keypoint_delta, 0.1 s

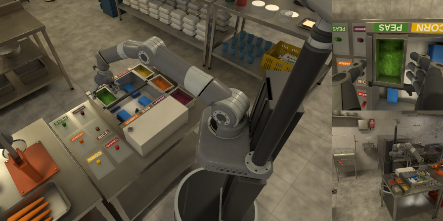R -443 977 1030, -25 97 4, 72 15 68, 114, tips 0 -70 176, 30 68 178, 0 67 178, -30 68 178. Base. Camera 1929, -4 75 66, 100 5 0

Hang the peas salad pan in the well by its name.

R525484506503502502497500496t500501500i500500500m500499500 B500500500
